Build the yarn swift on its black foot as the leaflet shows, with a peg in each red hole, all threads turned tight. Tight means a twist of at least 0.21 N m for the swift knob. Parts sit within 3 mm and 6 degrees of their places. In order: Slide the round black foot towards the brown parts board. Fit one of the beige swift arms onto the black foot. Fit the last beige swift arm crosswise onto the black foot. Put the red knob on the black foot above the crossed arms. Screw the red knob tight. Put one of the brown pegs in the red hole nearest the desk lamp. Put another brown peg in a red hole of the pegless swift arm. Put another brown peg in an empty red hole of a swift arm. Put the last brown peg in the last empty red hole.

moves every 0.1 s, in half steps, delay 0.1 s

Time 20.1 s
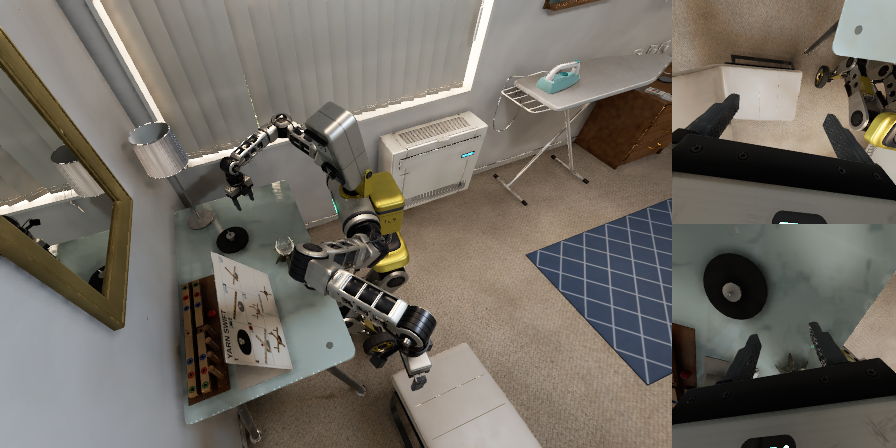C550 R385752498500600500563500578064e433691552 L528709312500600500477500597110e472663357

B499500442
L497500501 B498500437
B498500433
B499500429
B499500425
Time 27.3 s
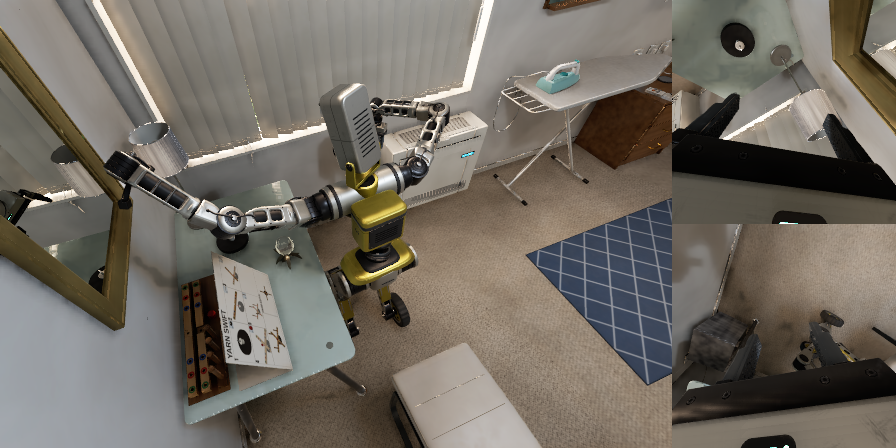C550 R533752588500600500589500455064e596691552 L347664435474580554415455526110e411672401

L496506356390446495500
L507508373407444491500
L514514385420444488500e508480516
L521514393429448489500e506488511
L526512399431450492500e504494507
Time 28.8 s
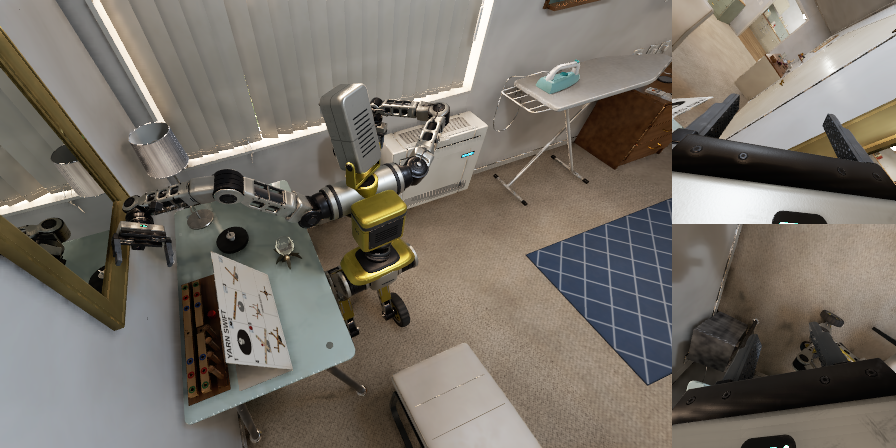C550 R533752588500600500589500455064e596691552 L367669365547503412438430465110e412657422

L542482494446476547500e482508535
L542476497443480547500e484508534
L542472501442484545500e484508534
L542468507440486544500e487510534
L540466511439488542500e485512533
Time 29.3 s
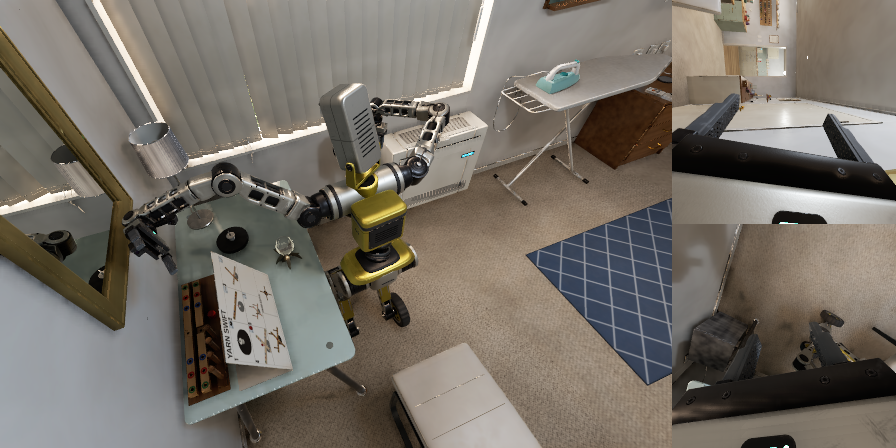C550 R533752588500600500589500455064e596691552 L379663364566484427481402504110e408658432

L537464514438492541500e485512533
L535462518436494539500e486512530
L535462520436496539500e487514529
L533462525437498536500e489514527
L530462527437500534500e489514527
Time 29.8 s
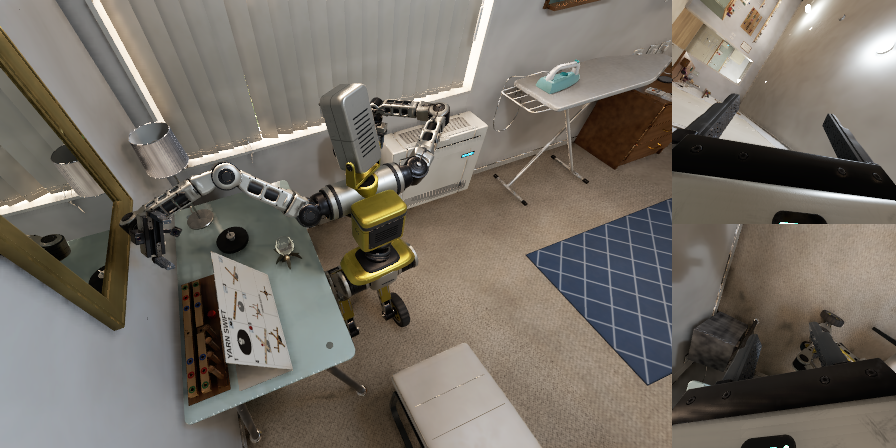C550 R533752588500600500589500455064e596691552 L389653369579473445515421559110e404662440

L527462530436500532500e489514525
L527464532437502531500e489516525
L525466534440504528500e491516523
L522468536441504525500e492516522
L519470536442504524500e491514520
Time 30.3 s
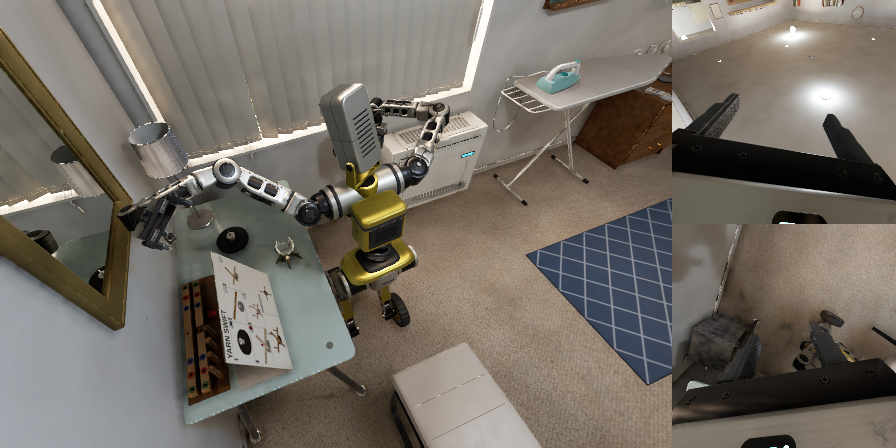C550 R533752588500600500589500455064e596691552 L396643377587470460532474591110e401666447

L516472536445504522500e491514518
L515474534448506519500e493516516
L515476534450506518500e493516516
L514478535453506518500e494514515
L511480532456506516500e494512515
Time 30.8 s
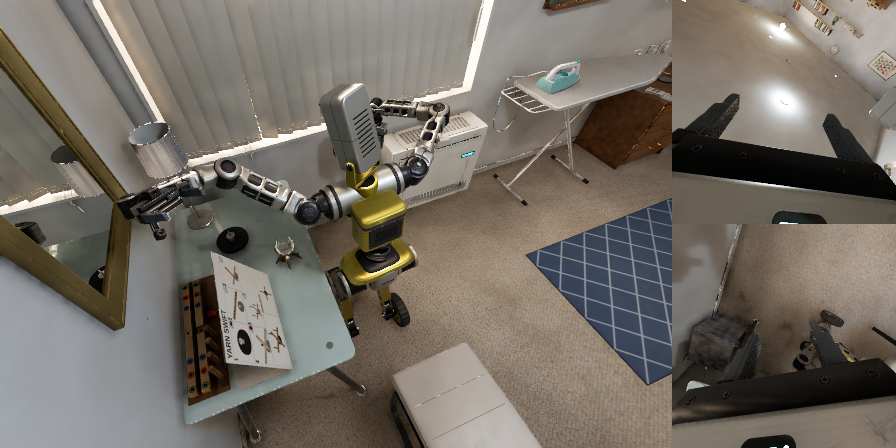C550 R533752588500600500589500455064e596691552 L400636386591470471537524590110e399670453

L510482531459506513500e495512512
L508484529462506513500e496512511
L507486528465506511500
L506488526468504508500
L505490522471504508500
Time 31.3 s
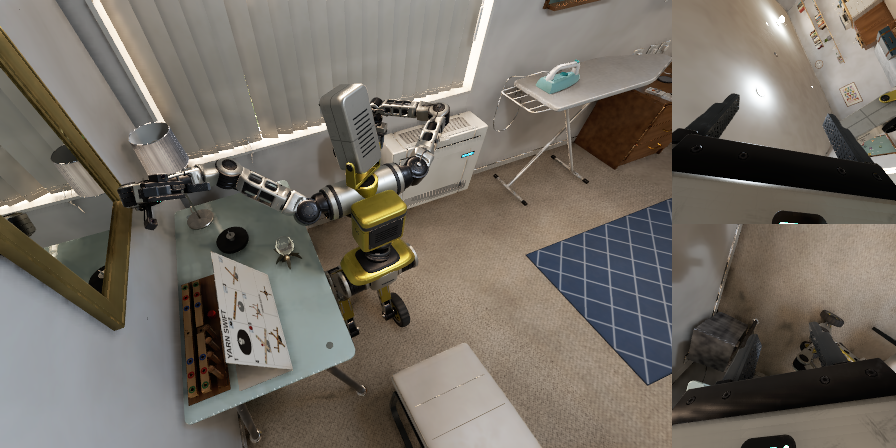C550 R533752588500600500589500455064e596691552 L403631395593472477536563569110e398673456

L504492520475504507500
L504494517479504507500
L503494513484502506500e495510504
L503496510488502505500
L501498507490502503500
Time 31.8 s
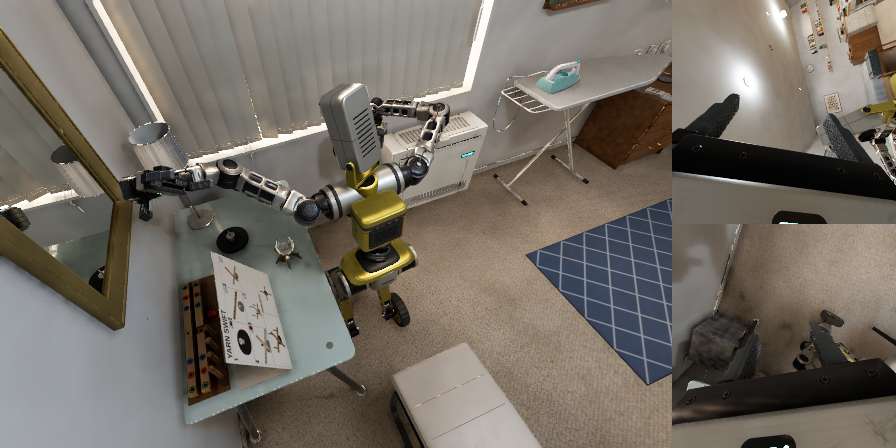C550 R533752588500600500589500455064e596691552 L404629400594473480534578553110e398675458

L502498506
L500498503497500500500
hold
hold
hold
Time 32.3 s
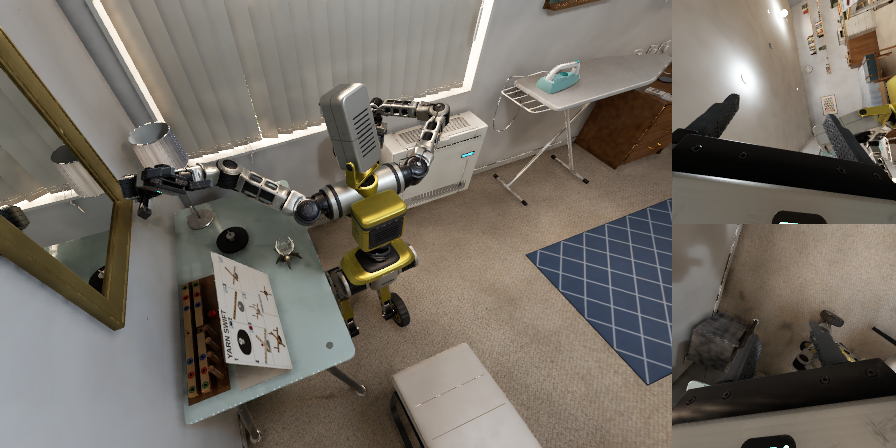C550 R533752588500600500589500455064e596691552 L404629401594473480533580550110e397675459

L501526466511508504460
L498552432519518508460
L496566413525522508460
L495572411526522510472
L491578414527522511500
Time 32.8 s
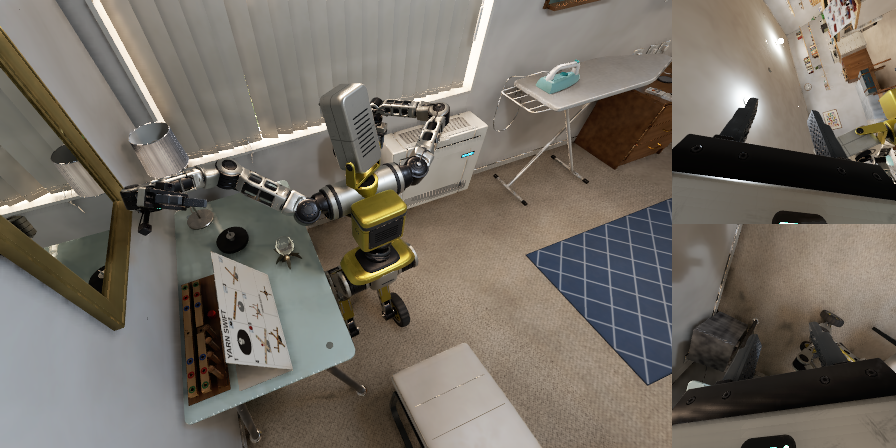C550 R533752588500600500589500455064e596691552 L404640386592482465536574557050e398674457

L487580418529524510500
L485580422529524510500
L483582426527524511500
L480586431529524513500
L478586435529524513500
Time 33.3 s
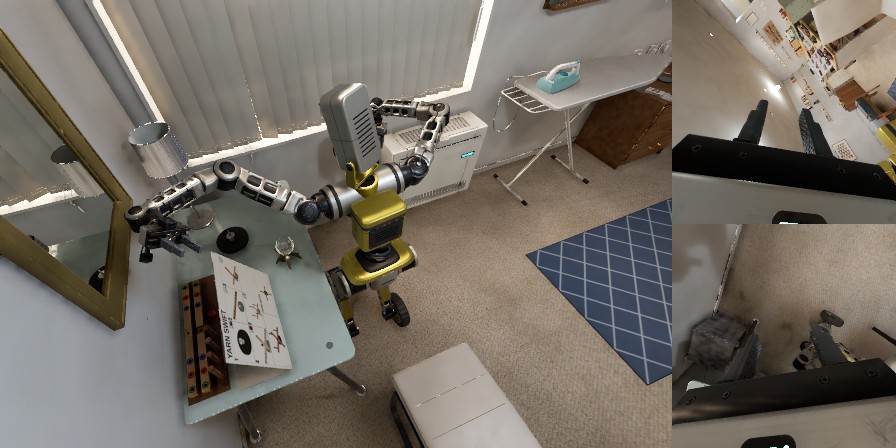C550 R533752588500600500589500455064e596691552 L400662365583503444543562566042e398671452

L476586442527524511500
L474586446527524511500
L472588453527524511500
L470588457527524511500
L466588465527522511500
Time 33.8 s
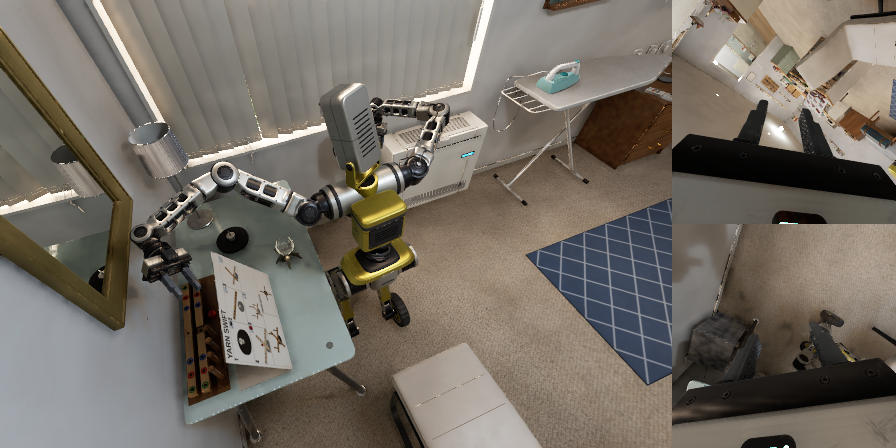C550 R533752588500600500589500455064e596691552 L393686350567528431552548570042e399668446

L467586473527522511500
L465586480529524513500
L463586486529524513500
L461586493527522514500
L462582500526522512500e511488470
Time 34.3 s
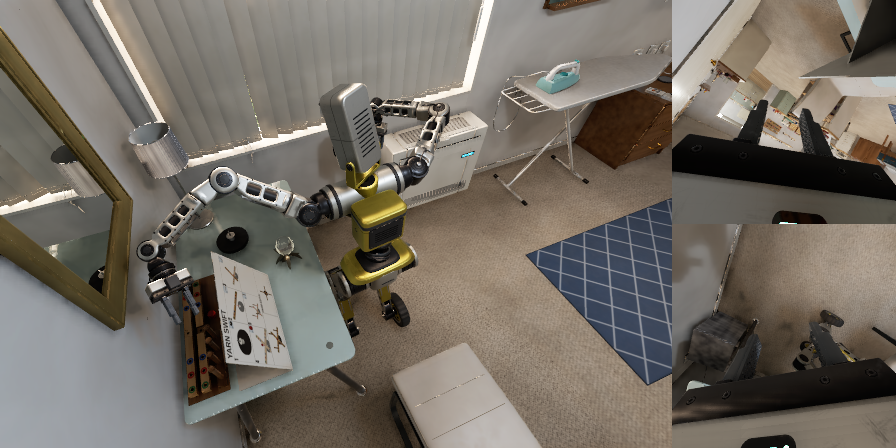C550 R533752588500600500589500455064e596691552 L383710344547553429562536569042e401666438

L459580510527524514500
L457580517527524514500
L456578526527522514500
L456578531529522513500
L455574540529522513500
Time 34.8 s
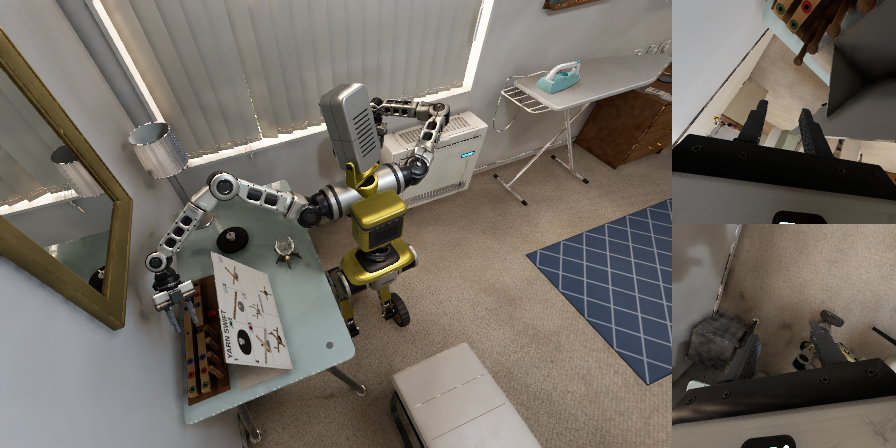C550 R533752588500600500589500455064e596691552 L372732348525574438573528563042e404663431

L456576547527522514500
L455576552527522511500
L456576554528522508500
L458576556529522507500
L462578555531522506500
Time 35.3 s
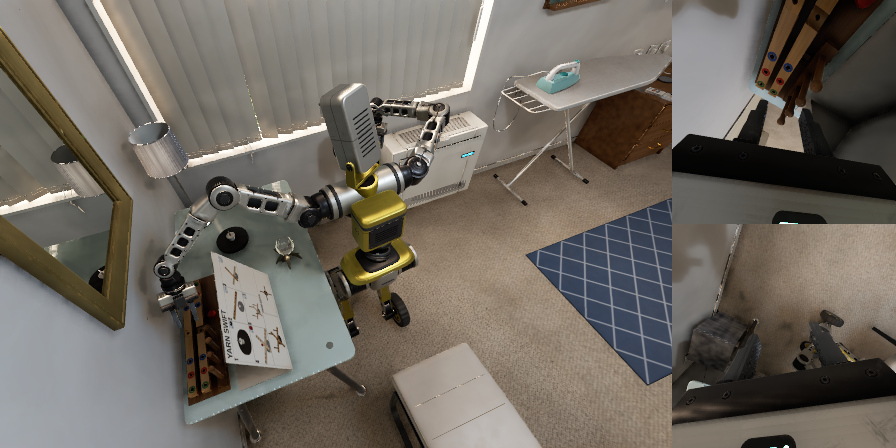C550 R533752588500600500589500455064e596691552 L359753362506590457582520553042e405664423

L467576551532520505500
L471576547533520502500
L475574542533518499500
L481570536532518497500
L486560530529514497500
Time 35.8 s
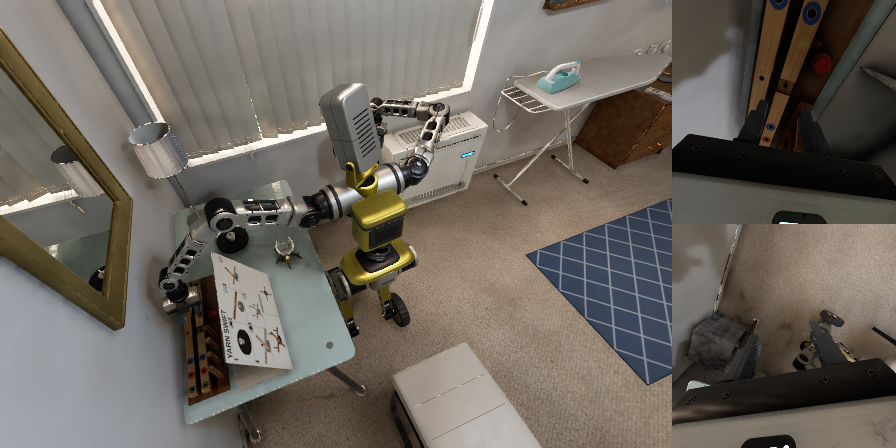C550 R533752588500600500589500455064e596691552 L351774375499599486591507541042e403674410

L489546522524510498500
L495524512514506499500
hold
L500500500
hold
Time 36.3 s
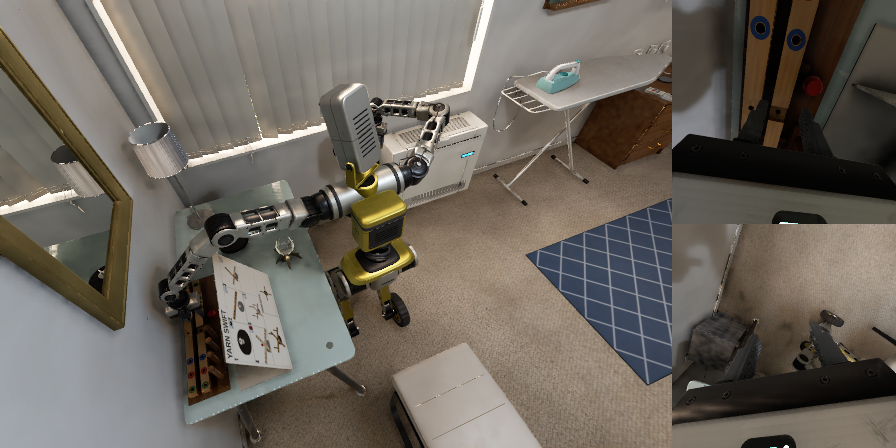C550 R533752588500600500589500455064e596691552 L349782379500600500594500535042e402685404

L502504499
L503520497
L503540497
L500550497
L499546498
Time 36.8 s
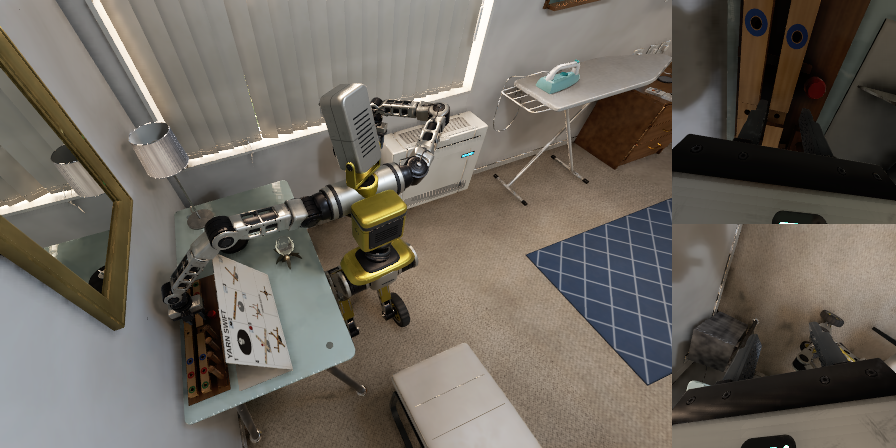C550 R533752588500600500589500455064e596691552 L350787379500600500594500535042e401688404

L500538500
L500528500498502501500
L500516500
hold
hold
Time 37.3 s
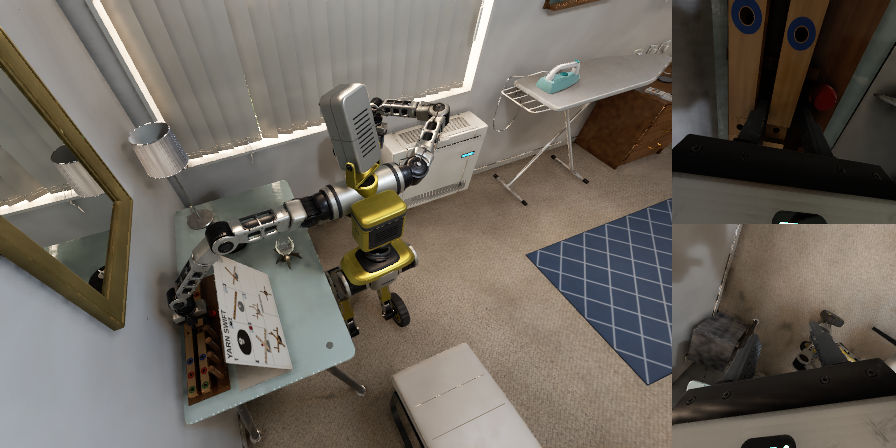C550 R533752588500600500589500455064e596691552 L350796378500600500594500535042e399694404

L500500500500500500460
L500500500500500500460
L500500500500500500472
hold
L500496500
L500478500
L497460505e512470493
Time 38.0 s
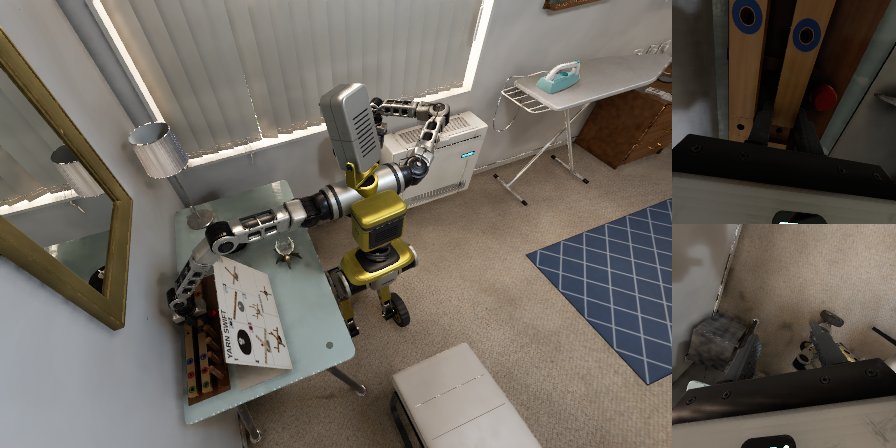C550 R533752588500600500589500455064e596691552 L350796378500600500594500535027e399694404

L482454535
L467458571500502500500
L463464590500506500500
L465466596502510499500
L472472601502512499500
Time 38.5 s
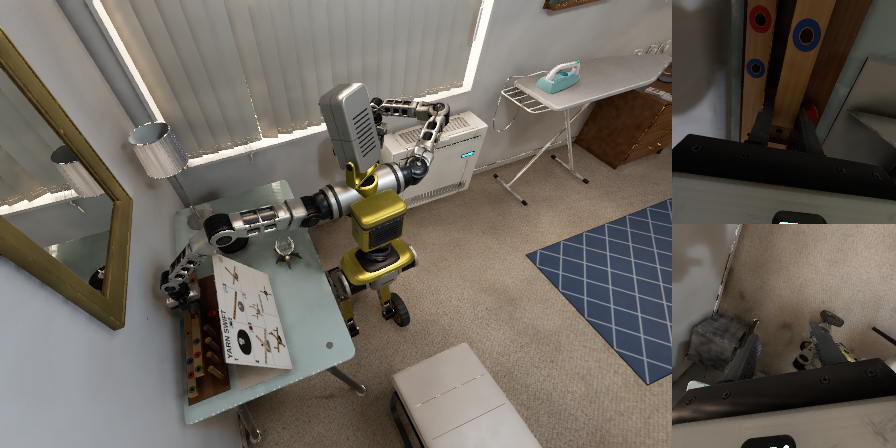C550 R533752588500600500589500455064e596691552 L344785391500600499595501533027e399686407

L473474602501512502500
L478478606501514502500
L481482606501514502500
L484484606502510499500
L487484607502506499500
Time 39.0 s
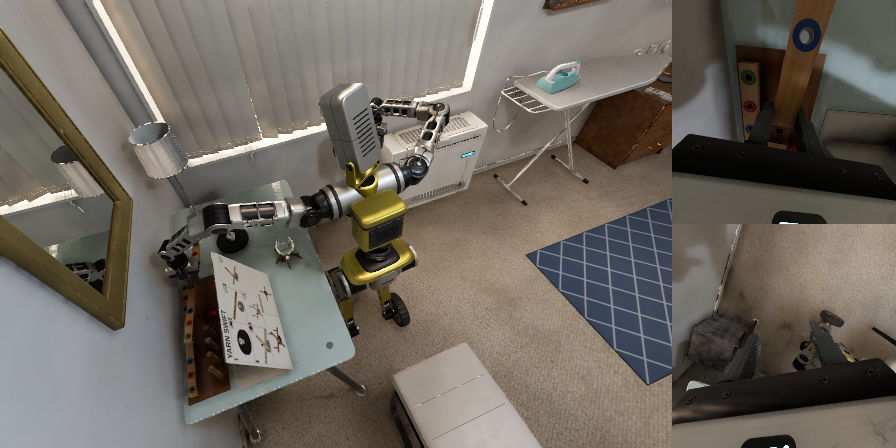C550 R533752588500600500589500455064e596691552 L337779420500600500598501521027e397683415

L488486608
L489486610
L489488610501498502500
L491490609501494502500
L492490610501490502500
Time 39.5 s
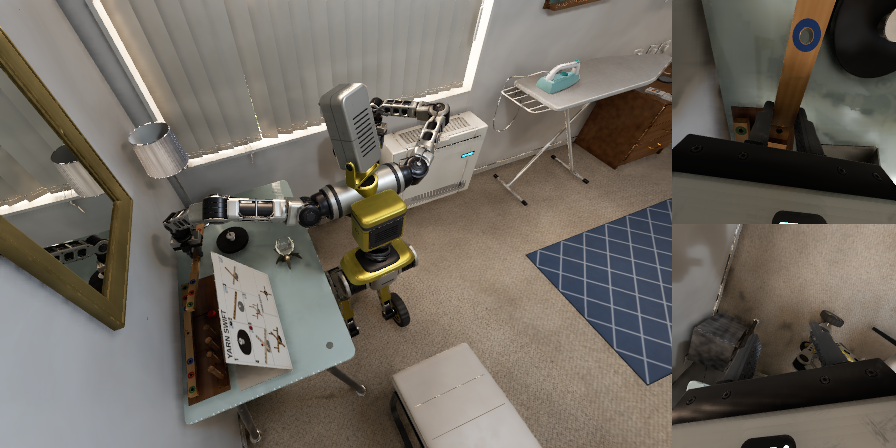C550 R533752588500600500589500455064e596691552 L334775449500600499598500519027e393684427

L496492612503488500500
L505496610503488500500
L519500606500488500500
L546504591500490500500
L568508571500492500500
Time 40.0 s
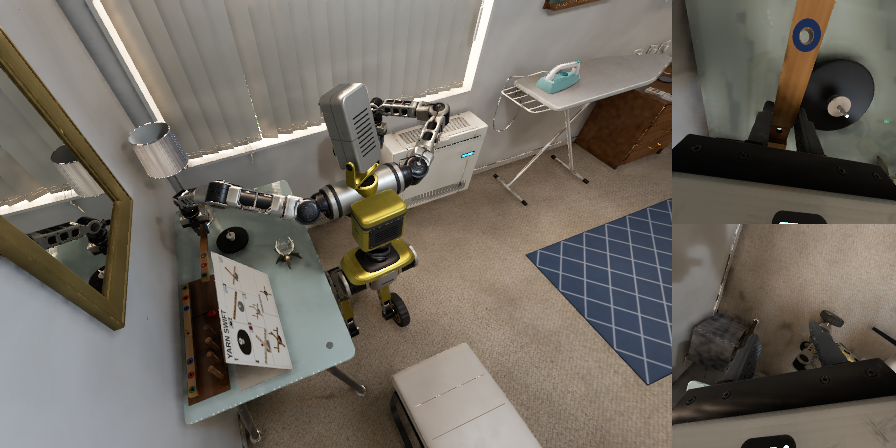C550 R533752588500600500589500455064e596691552 L335774478500600500595500530027e391686447

L576508539503494500500
L568508514e514466491
L542504501e507482489
L514500499499500498500
hold
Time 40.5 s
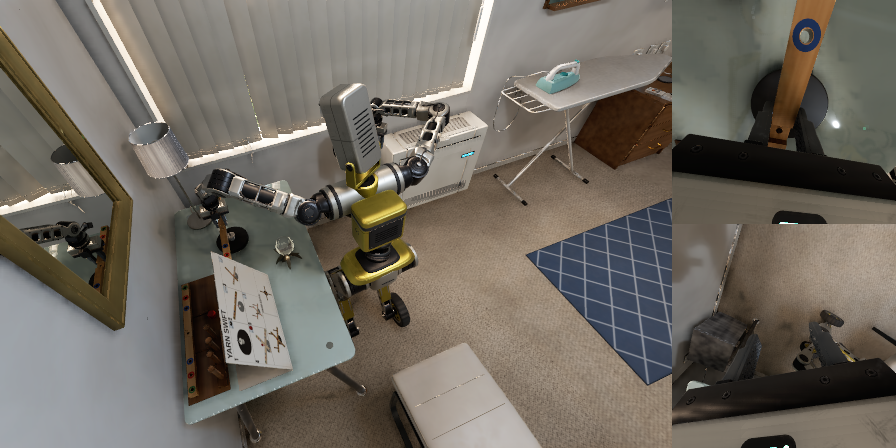C550 R533752588500600500589500455064e596691552 L352776488499600501594500534027e394678450

L500500500
L503500500
L515502503
L526502507
L521506506498500501500
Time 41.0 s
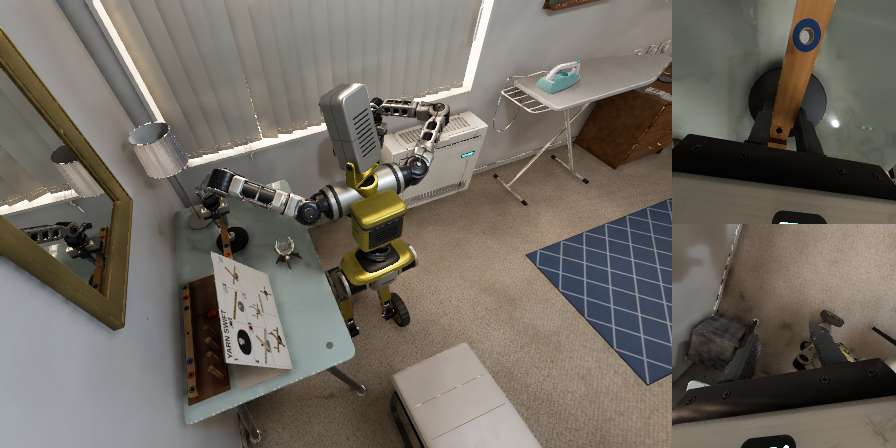C550 R533752588500600500589500455064e596691552 L353777489500600500594500534027e395677450

L507510502
L500518500
L498520501
L500522500
L500520500
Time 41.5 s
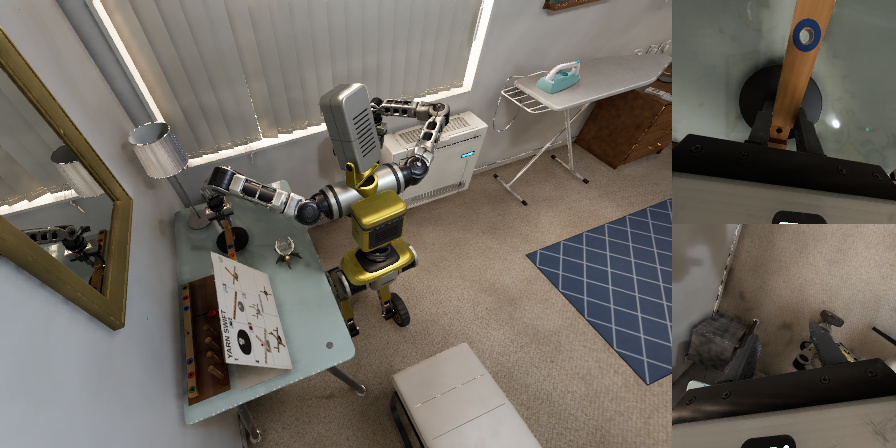C550 R533752588500600500589500455064e596691552 L356780490499600500594501534027e395678452

L500514500
L500506500
hold
L499504498
L500504497
hold
L502504499
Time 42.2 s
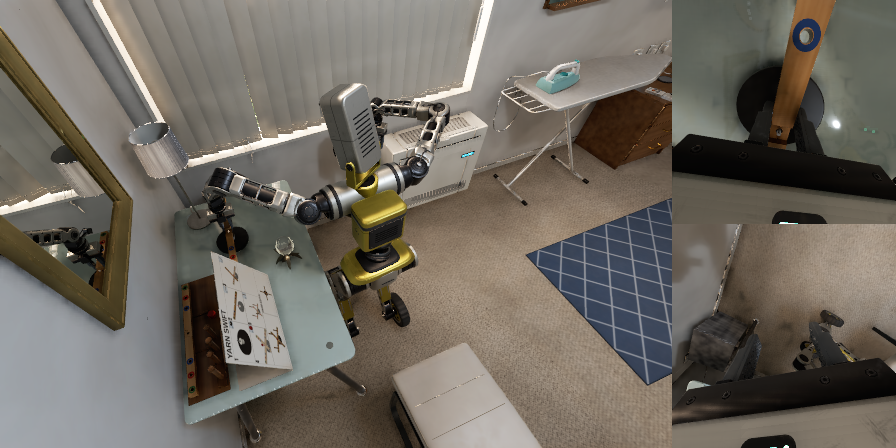C550 R533752588500600500589500455064e596691552 L356783490499600499594501534027e394680453

L502506499
L502512499
L502518499
L502522499
L498516501
L498506501
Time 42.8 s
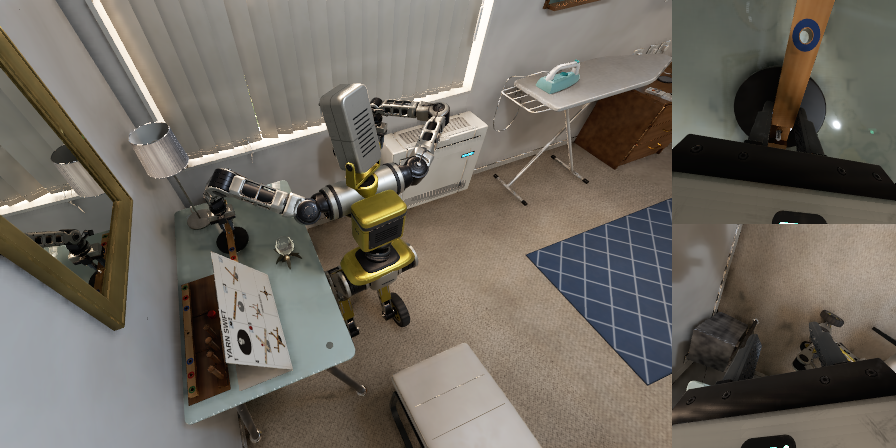C550 R533752588500600500589500455064e596691552 L356786489500600500594501534028e394681454

L498504501
hold
hold
L500504500500500500540
L500504500500500500540
L500504500500500500540
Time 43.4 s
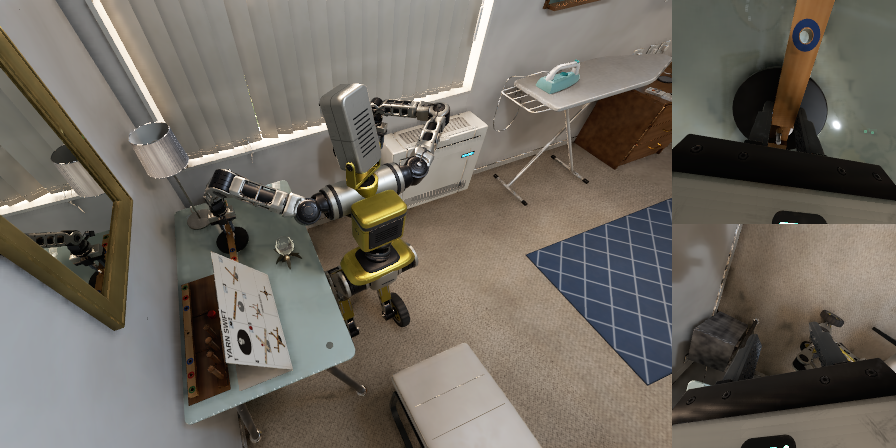C550 R533752588500600500589500455064e596691552 L356787489500600500594501534032e393682454

hold
hold
hold
L500486500
L500462500
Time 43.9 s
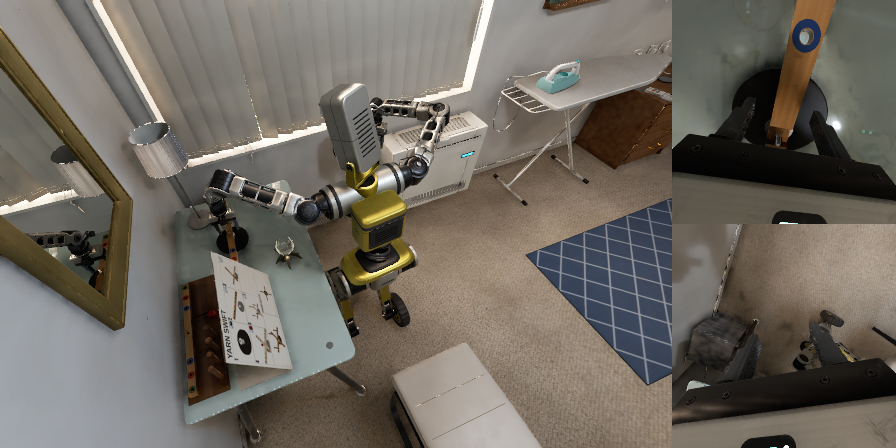C550 R533752588500600500589500455064e596691552 L356788489500600500594501535072e393682454

L498450478
L493454438
L491466407
L487476396
L485486393
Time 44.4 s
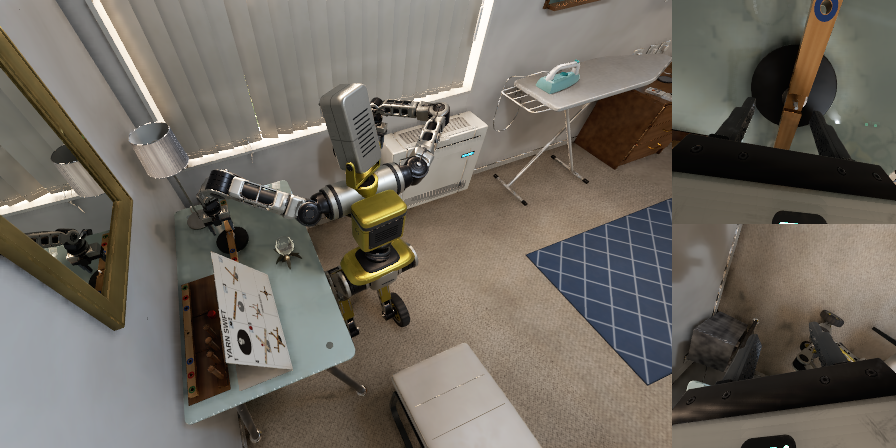C550 R533752588500600500589500455064e596691552 L354777478499600500594501534072e396674443

L481494392
L478502391
L475512394
L473518395
L473522395
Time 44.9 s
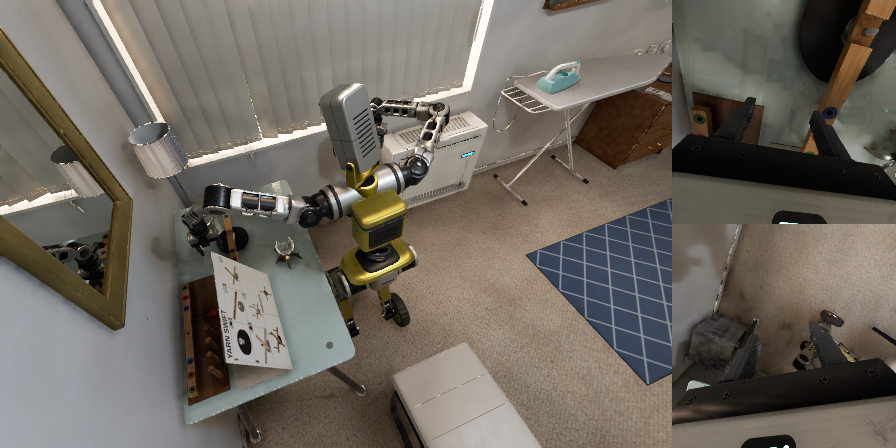C550 R533752588500600500589500455064e596691552 L349776449500600500594500534072e398674425

L476522395
L479522393
L485520393
L492518393
L499514392
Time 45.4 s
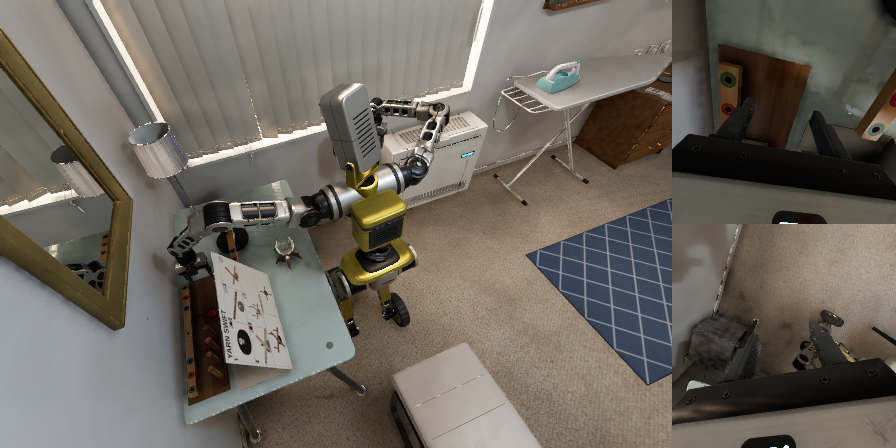C550 R533752588500600500589500455064e596691552 L343782422500600500594500534072e398681413

L504510391500498500500
L505504390
L502498389
L499492398
L496490413
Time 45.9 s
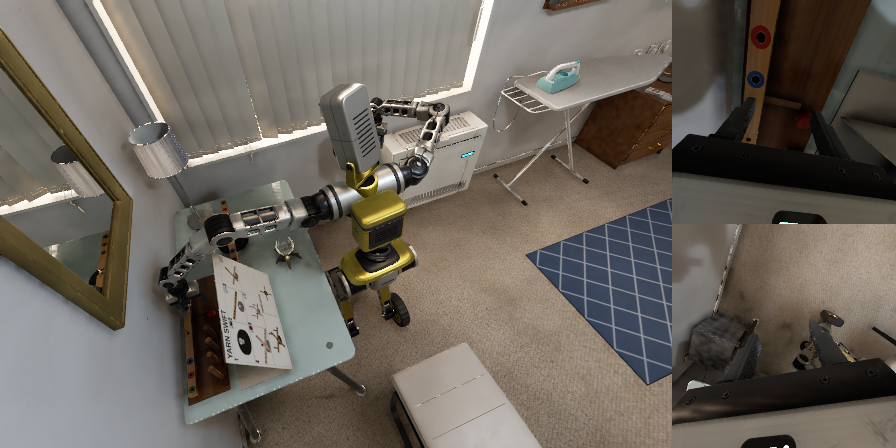C550 R533752588500600500589500455064e596691552 L343784389500600501594500535072e400687405

L496492441
L497496474
L499500493
hold
hold
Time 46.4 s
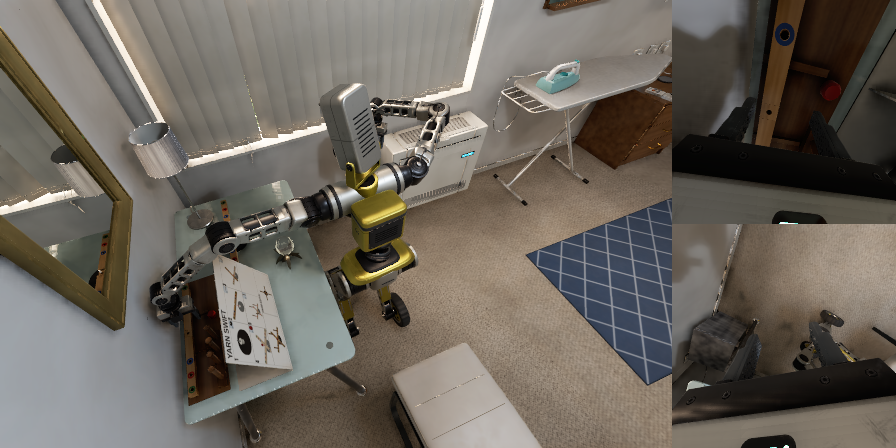C550 R533752588500600500589500455064e596691552 L342783376500600501594500535072e400693403

L500520500
L500542500
L498552501
L500548500
L500538500
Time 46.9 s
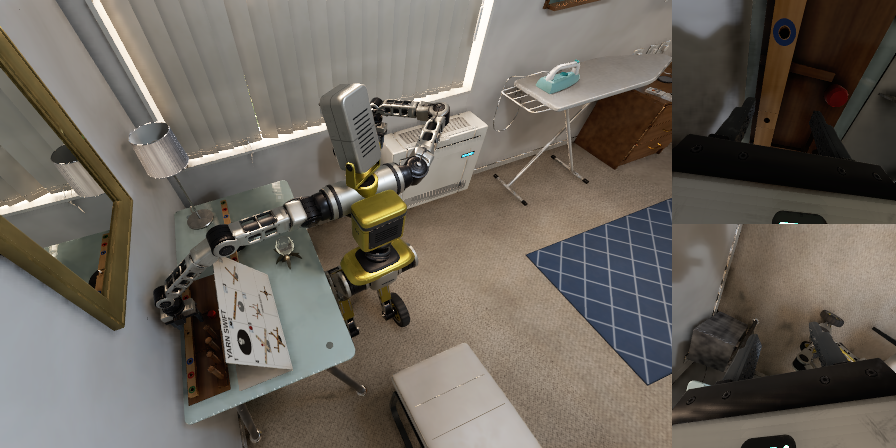C550 R533752588500600500589500455064e596691552 L342790376500600500594500535072e398698404

L500528500
L500516500
hold
hold
hold
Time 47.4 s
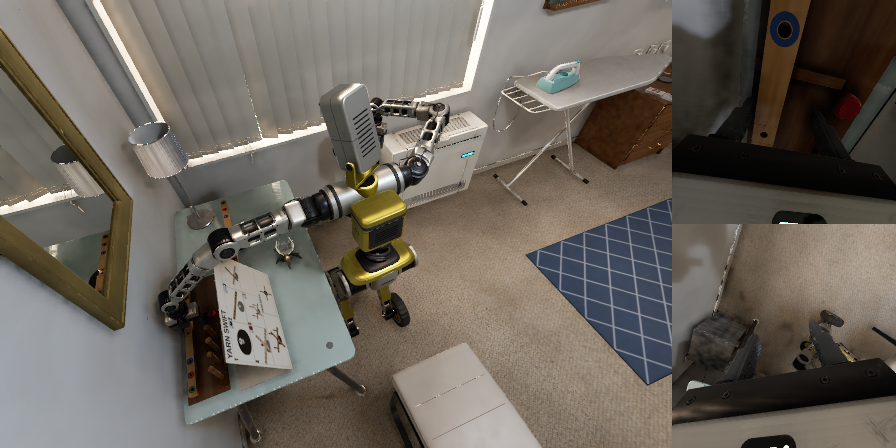C550 R533752588500600500589500455064e596691552 L342797376500600500594500535072e397703405

L500500500500500500460
L500500500500500500460
L500500500500500500460
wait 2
L500500500500500500460
L500500500500500500461
L500500500
hold
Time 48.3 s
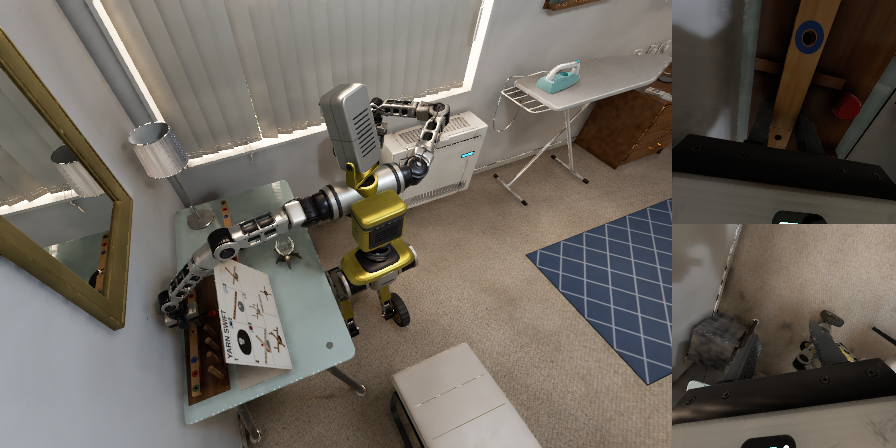C550 R533752588500600500589500455064e596691552 L342796376500600500594500535028e397703405

hold
L500490500
L500468500
L509446511500502500500e519444482
L524432535499504498500e530414483
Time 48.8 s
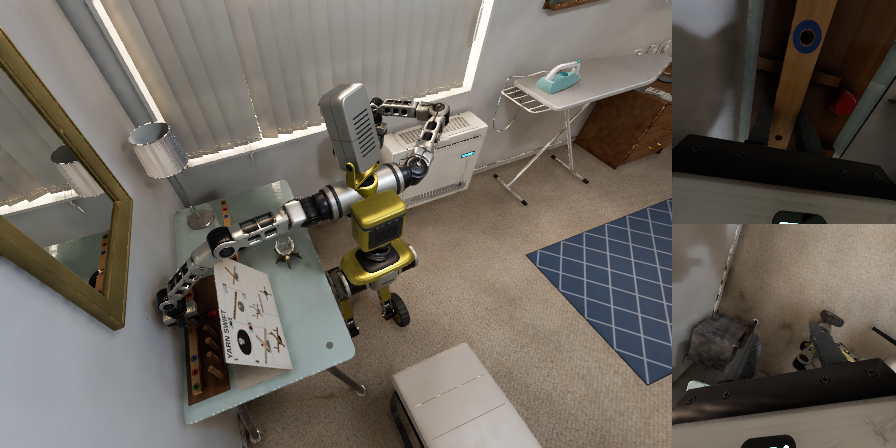C550 R533752588500600500589500455064e596691552 L343792377500600500594500535027e397701404

L528428560500508500500
L522430575500514500500
L514436584502518499500
L504444590502522499500
L496450593502522499500
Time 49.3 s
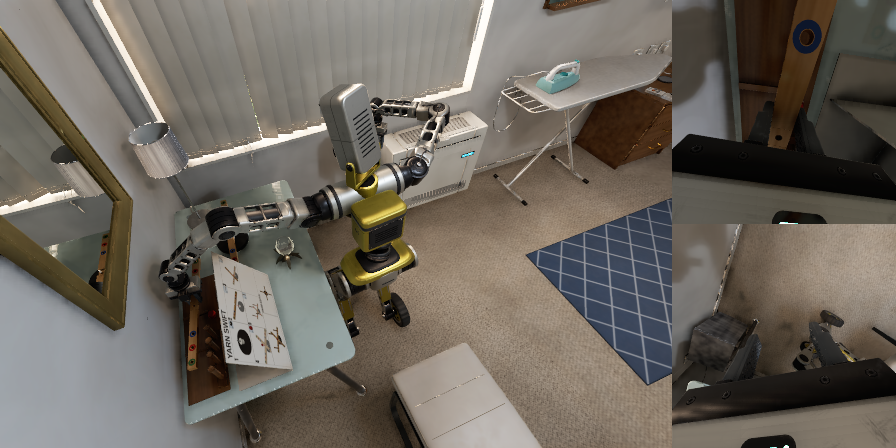C550 R533752588500600500589500455064e596691552 L348774395500600500597501523027e405678405

L492456597500522500500
L493464599500522500500
L499470599502522499500
L504478593502526499500
L508486579500532500500
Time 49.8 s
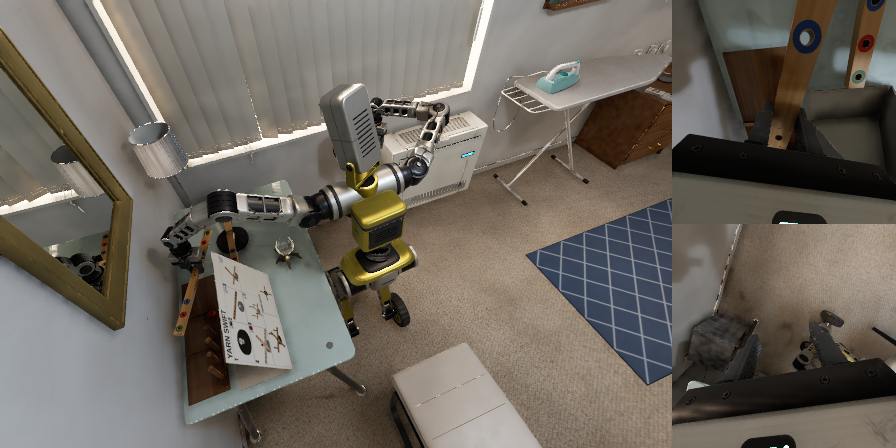C550 R533752588500600500589500455064e596691552 L347764422500600500600500502027e406668413

L515494568500536500500
L518500560503536500500
L523504556503536500500e501496502
L527508558500536500500e498498504
L531512563500536500500
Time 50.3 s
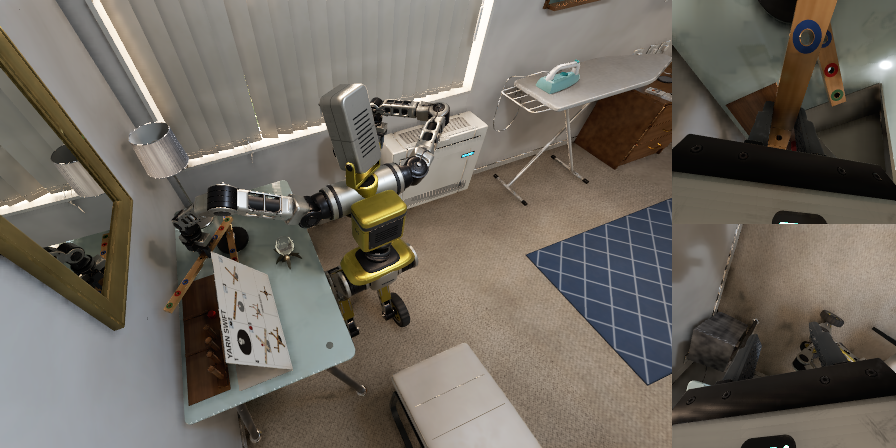C550 R533752588500600500589500455064e596691552 L352763439500600500595500468027e406666417

L533518566500534500500
L532520567500536500500
L530524571500536500500
L524526573502536499500
L520528574502536499500
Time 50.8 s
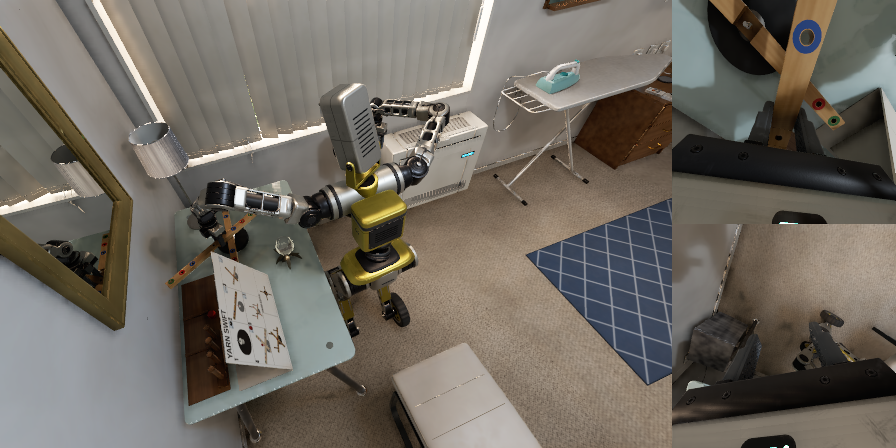C550 R533752588500600500589500455064e596691552 L360769458500600500578500438027e403666423

L514528571500536500500
L512530568500536500500
L509528565500534500500
L508528560500536500500
L508524553503534500500
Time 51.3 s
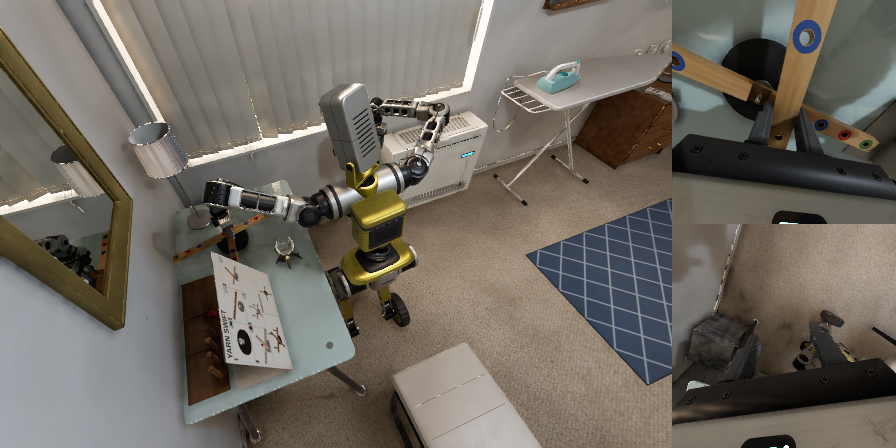C550 R533752588500600500589500455064e596691552 L364777477500600499552499415027e396674432

L504520543503530500500
L503512529500520500500
L501504514500508500500
L501498504501502502500
L500498500
